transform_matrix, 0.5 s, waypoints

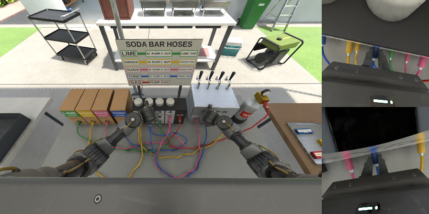R 550 -329 51, 40 -21 -89, -4 -98 21, 16. L 532 79 116, 42 6 -91, 1 -100 -6, 16. Base. Head 0 54. Camera 124 0 823, 58 0 -81, 0 -100 0
right matrix: 0.917 -0.042 0.396 0.550 0.045 -0.977 -0.208 -0.329 0.395 0.208 -0.895 0.051; gripper: 0.016
left matrix: 0.907 0.005 0.420 0.532 -0.022 -0.998 0.060 0.079 0.420 -0.064 -0.905 0.116; gripper: 0.016
base: 0.000 0.000 0.000
head: 0.003 0.948

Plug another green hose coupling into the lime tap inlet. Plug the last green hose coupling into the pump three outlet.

right matrix: 0.918 -0.042 0.393 0.549 0.045 -0.977 -0.209 -0.329 0.393 0.209 -0.895 0.051; gripper: 0.028
left matrix: 0.908 0.007 0.418 0.531 -0.021 -0.998 0.063 0.080 0.418 -0.066 -0.906 0.116; gripper: 0.028
base: -0.001 0.000 0.000
